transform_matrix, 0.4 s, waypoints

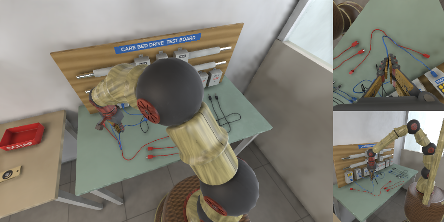R 513 266 959, 6 -5 -100, 65 76 0, 2. Base. Head -19 52. Camera 44 168 1647, 58 -20 -79, -32 -95 0
matrix: -0.760 0.648 0.059 0.513 0.645 0.762 -0.052 0.266 -0.079 -0.002 -0.997 0.959; gripper: 0.002
base: 0.000 0.000 0.000
head: -0.331 0.907

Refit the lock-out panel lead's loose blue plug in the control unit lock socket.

matrix: -0.854 0.521 0.003 0.427 0.521 0.854 -0.003 0.276 -0.004 -0.001 -1.000 0.884; gripper: 0.000
head: -0.332 0.907
